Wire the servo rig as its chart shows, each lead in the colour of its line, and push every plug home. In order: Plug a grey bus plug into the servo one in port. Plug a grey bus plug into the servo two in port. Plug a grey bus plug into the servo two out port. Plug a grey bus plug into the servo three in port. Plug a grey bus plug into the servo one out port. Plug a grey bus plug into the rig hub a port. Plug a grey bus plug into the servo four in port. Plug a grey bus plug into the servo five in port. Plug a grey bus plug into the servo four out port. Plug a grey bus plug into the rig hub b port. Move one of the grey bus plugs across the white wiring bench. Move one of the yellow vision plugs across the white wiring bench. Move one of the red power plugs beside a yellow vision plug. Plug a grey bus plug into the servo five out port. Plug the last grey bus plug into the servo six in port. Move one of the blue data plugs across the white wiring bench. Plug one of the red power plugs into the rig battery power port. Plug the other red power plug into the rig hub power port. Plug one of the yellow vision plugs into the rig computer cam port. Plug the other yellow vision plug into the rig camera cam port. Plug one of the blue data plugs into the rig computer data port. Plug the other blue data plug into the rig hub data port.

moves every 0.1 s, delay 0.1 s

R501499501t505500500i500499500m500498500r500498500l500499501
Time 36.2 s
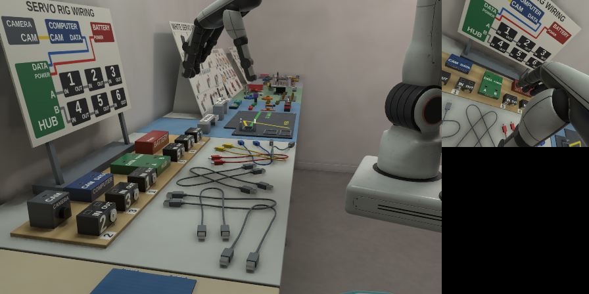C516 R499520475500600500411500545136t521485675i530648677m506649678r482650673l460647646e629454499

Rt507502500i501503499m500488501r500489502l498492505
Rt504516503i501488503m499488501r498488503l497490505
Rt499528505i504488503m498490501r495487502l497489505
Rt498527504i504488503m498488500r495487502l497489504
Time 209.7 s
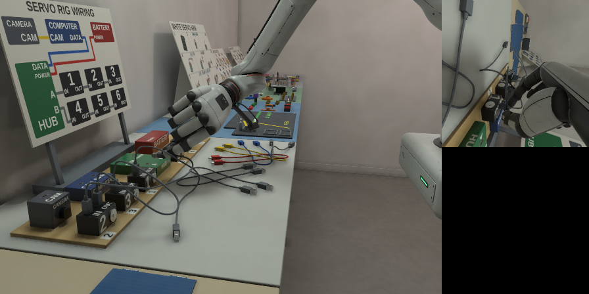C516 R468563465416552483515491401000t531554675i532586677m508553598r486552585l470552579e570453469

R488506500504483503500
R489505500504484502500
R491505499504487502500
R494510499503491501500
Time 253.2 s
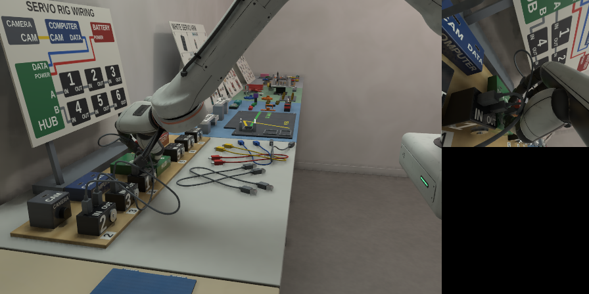C516 R456571478506575566417467545001t526549675i531590677m508553598r486552585l470552579e554456426

Rt503504503
Rt502501502
R501504502500500501500t501497501
Rt501492499
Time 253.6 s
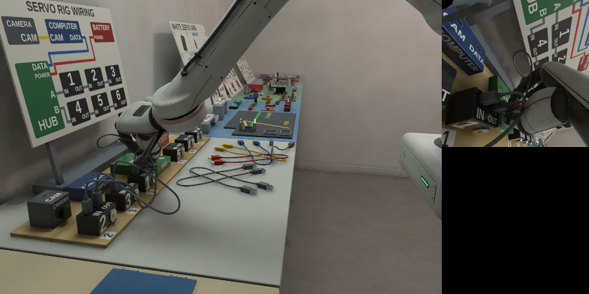C516 R456571477506575566417467545000t524554677i531590677m508553598r486552585l470552579e554456426

R502503503t501493499
Rt501494498
Rt501492499
Rt501490500
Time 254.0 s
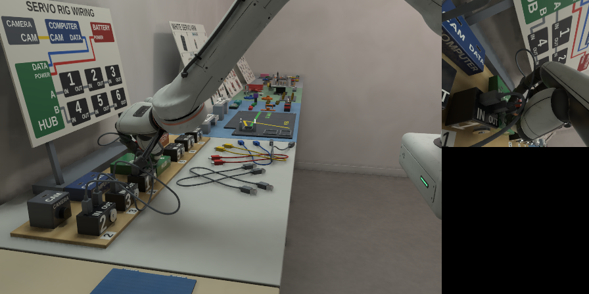C516 R456572478505575566417467545000t523551674i531590677m508553598r486552585l470552579e554456426

Rt500489503
Rt500493504
Rt501499504
Rt501499502
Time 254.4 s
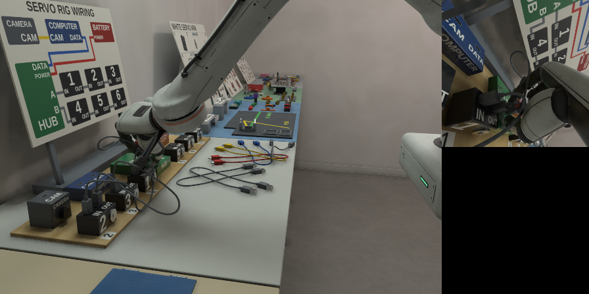C516 R456572478505575566417466545002t522548676i531590677m508553598r486552585l470552579e554456426

hold
hold
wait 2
R504501502498498498500
R505500502497496496500
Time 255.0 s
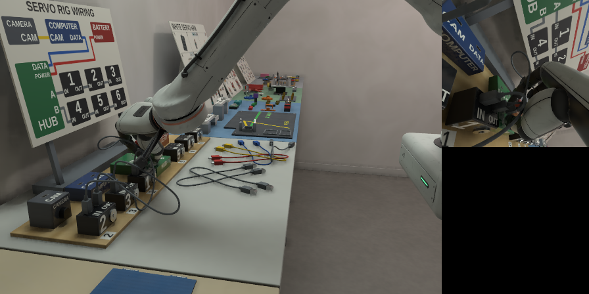C516 R456572478505575566417467544000t522550676i531590677m508553598r486552585l470552579e554456426

R505498503495493495500
R502495502492491494500t501497502
R501494503491489493500
R500493504491488493500
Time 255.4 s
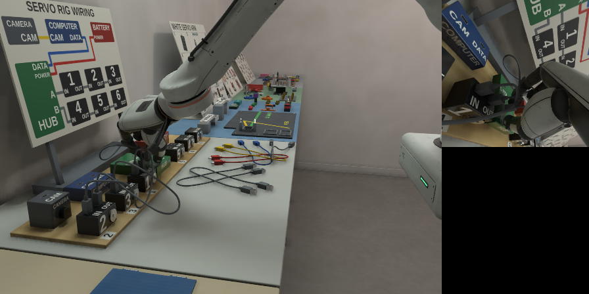C516 R457571478505581559408480535003t523547677i531590677m508553598r486552585l470552579e559449430

R501493503491488495500t500500501i500499501
R501493502492489497500t498500501i499498501
R501494502494492498500t498500500
R501496502495495498500
